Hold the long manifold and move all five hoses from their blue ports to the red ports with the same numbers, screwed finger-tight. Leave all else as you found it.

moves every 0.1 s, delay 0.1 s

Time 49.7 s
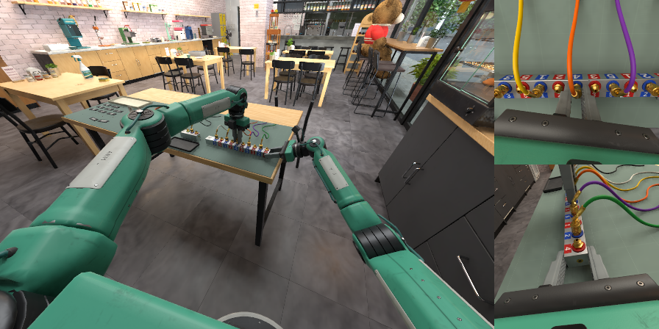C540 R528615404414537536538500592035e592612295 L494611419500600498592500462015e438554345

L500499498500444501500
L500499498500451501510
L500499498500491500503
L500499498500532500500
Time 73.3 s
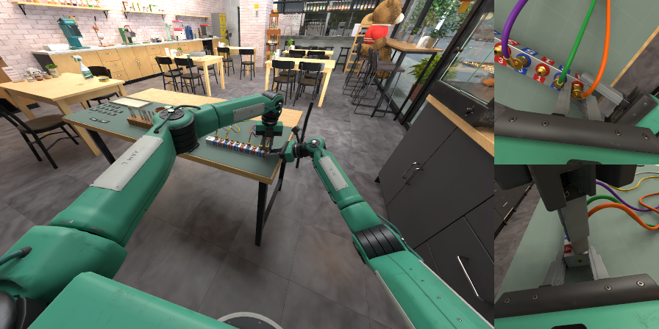C540 R528615404414537536539500592035e592613295 L528612405499600498599501514018e457554344

L499498498501492500500
L500498498500532500500
L500498498499552500500
L500498498500557500493
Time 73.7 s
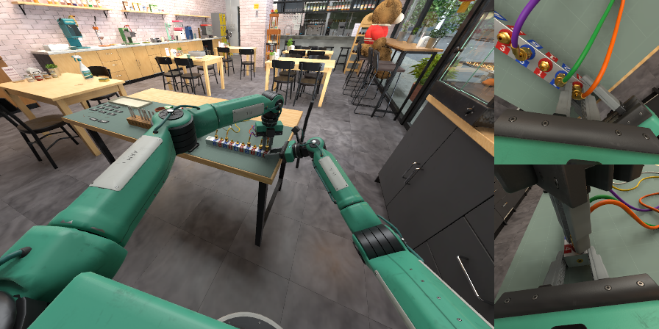C540 R528615404414537536539500592035e592613294 L528612405499600498599501488015e457554344

L500498498500557500500
L499498498499556500500
L500498498499556500500
L500498498499552500510
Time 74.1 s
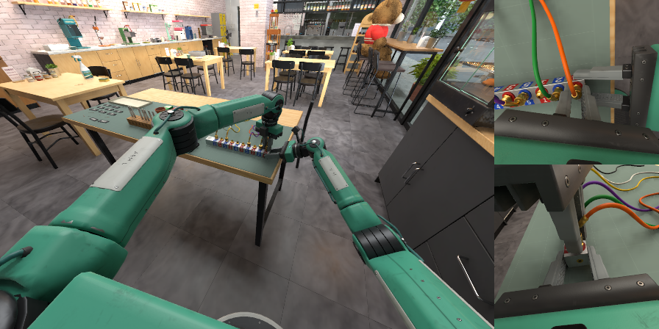C540 R528615404414537536539500592035e592613294 L528612405499600499557500418015e457555344

L500498498500532499503
L500498498500508500500
L499499499500479500500
L499499499500456500500
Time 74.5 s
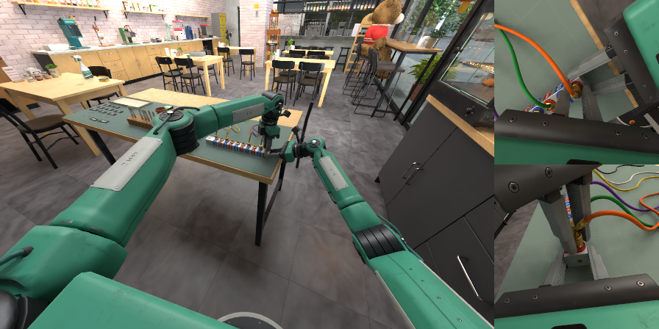C540 R528615404414537536539500592035e592613295 L528612405499600499544499410018e457555344

L499499499500446500500
L500499498500444500500
L500499498500445501500
L500499499501445501500
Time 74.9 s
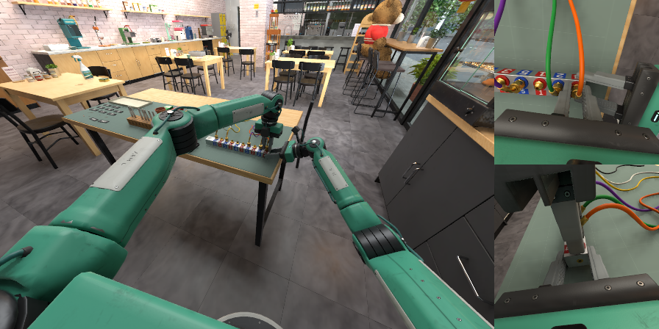C540 R528615404414537536538500592035e592613295 L528612405499600498596500471018e457555344

L500499499501444500500e504496499
L500498498500452500492
L499498499500491500500
L500498498500533500500
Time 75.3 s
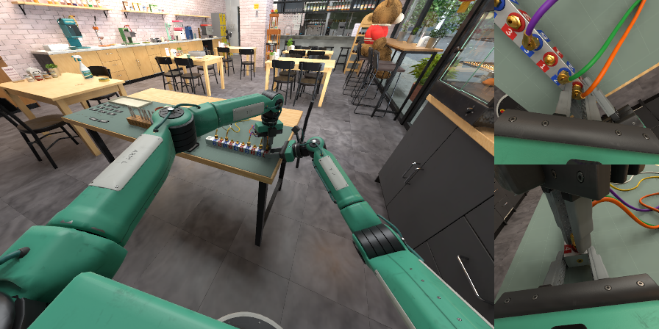C540 R528615404414537536538500592035e592613295 L528612405499600498597501525015e457553344

L500498498500552500493
L500498498500556500500
L500498498500556500500
L500498498500555500500
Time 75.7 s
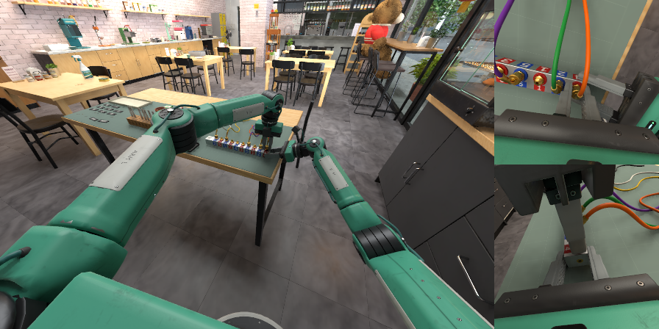C540 R528615404414537536538500592035e592613294 L528612405499600499585500448015e457554344

L500498498500555500500
L500498498499552500510
L500498499499533500503
L500499499500508500500
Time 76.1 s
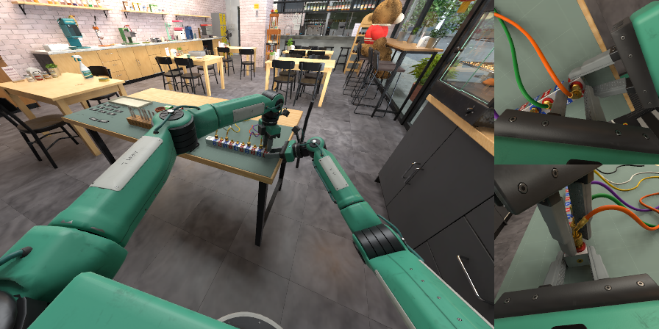C540 R528615404414537536538500592035e592613295 L528611405499600498532499405018e458554344

L500499498501479500500
L499499498501456500500
L499499499500446500500
L500499499500445500500
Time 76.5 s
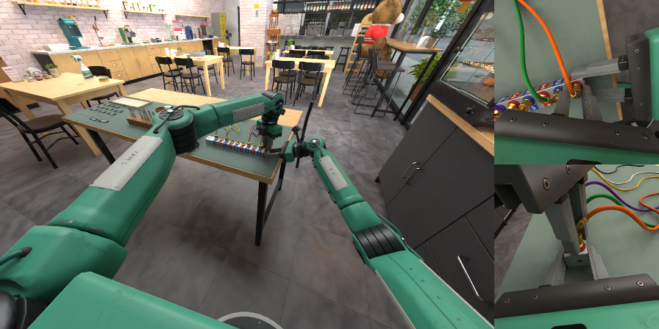C540 R528615404414537536538500592035e592613295 L528611405499600498576500435018e457554344

L500499498501445500500
L500498498501444500500
L499498499500444500500
L500499499500452500492
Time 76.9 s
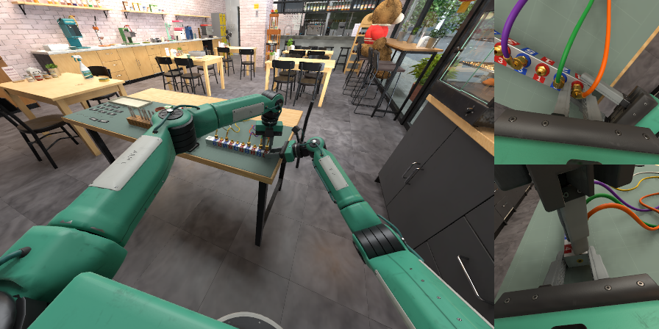C540 R528615404414537536538500592035e592613295 L528611405499600498599501513018e457554344

L500499499500491500500
L500499498500533500493
L500499498500552500500
L500499498500556500493
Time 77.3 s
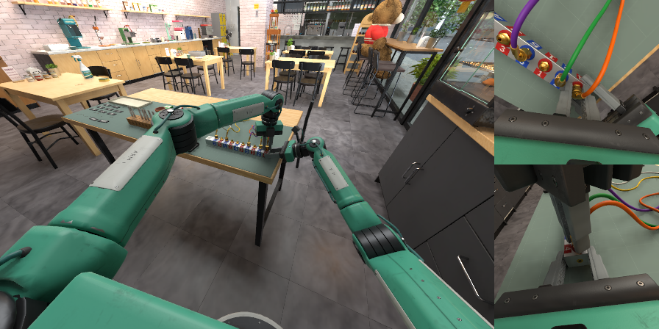C540 R528615404414537536538500592035e592613295 L528611405499600498599501487015e457554344

L500499498500555500500
L500499498500555500500
L500499498499555500500
L500498498499552500510
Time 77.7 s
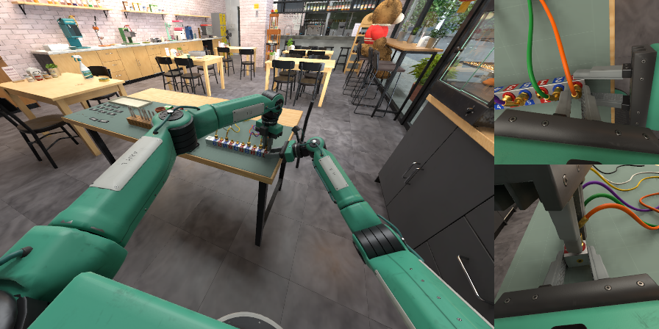C540 R528615404414537536538500592035e592613295 L528612405499600499557500418015e457555344

L500498498500532500503
L500499498500508500500
L499499499500479500500
L500499499500456500500
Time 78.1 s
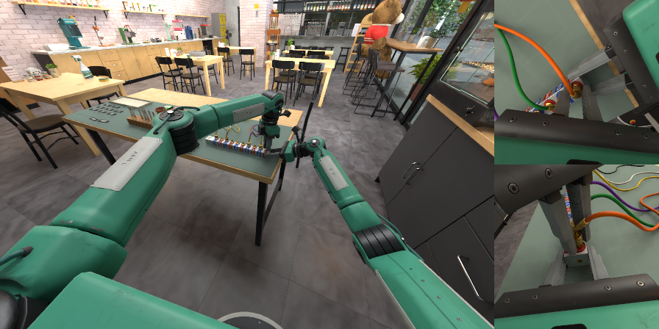C540 R528615404414537536538500592035e592613295 L528611405499600499544499410018e457555344

L500499499500446500500
L500499498501444500500
L500498498501445500500e504497500
L500498499500444500500
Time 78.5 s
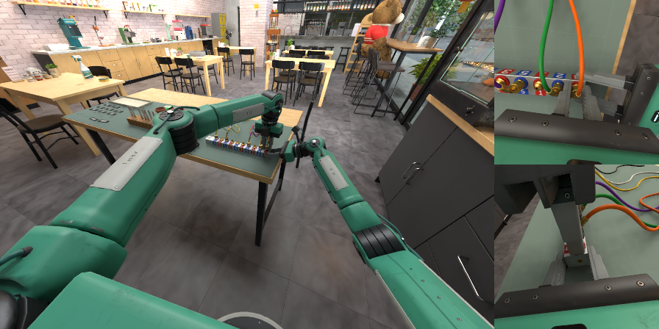C540 R528615404414537536538500592035e592613295 L528612405499600499596500471018e457554344

L499499499500444500500
L500499498500452501492
L500498499500491500500
L500498499500532500493
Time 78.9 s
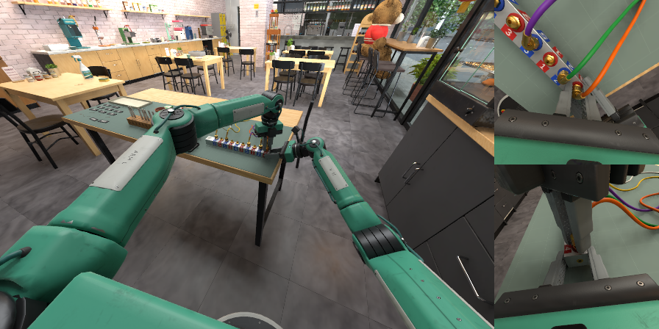C540 R528615404414537536538500592035e592613295 L528612405499600498597501525015e457554344

L500498498500552500500
L500498498500556500500
L500498498500555500500
L500498498500556500500
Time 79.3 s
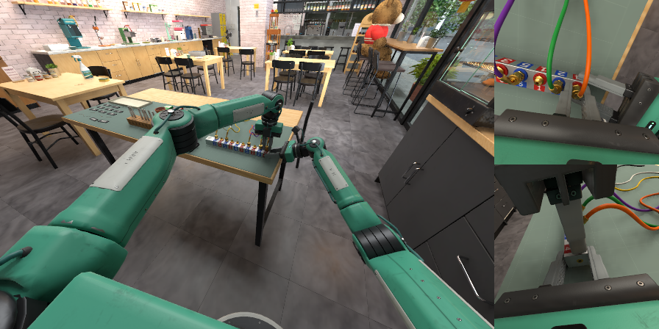C540 R528615404414537536538500592035e592613294 L528612405499600499586500448015e457555344

L500498498500556500500
L500498498500552500510
L500498498499533500503
hold
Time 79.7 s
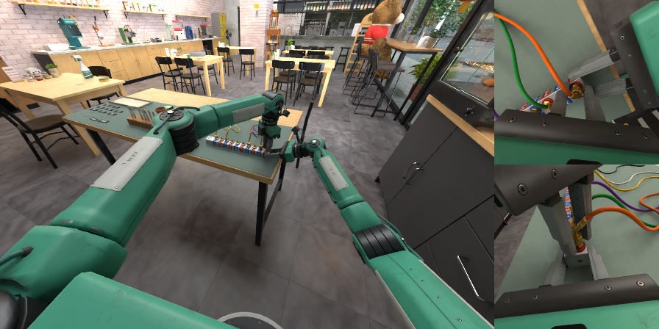C540 R528615404414537536538500592035e592613294 L528612405499600499532499405018e457555344

L499499499500502500500
hold
hold
L500499498
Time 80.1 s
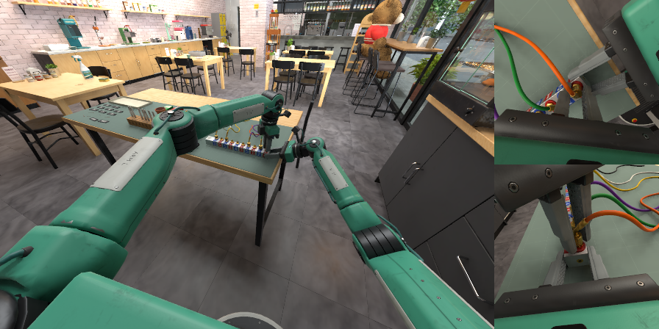C540 R528615404414537536538500592035e592613295 L528612405499600498530499405018e457555344

hold
hold
hold
L500499499
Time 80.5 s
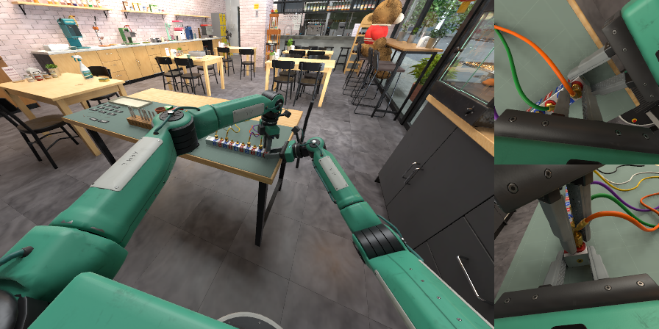C540 R528615404414537536538500592035e592613295 L528612405499600498530499405018e457555344

L500498499500496500500
L500498499500477500500
L500498499501456500500
L500499498501446500500
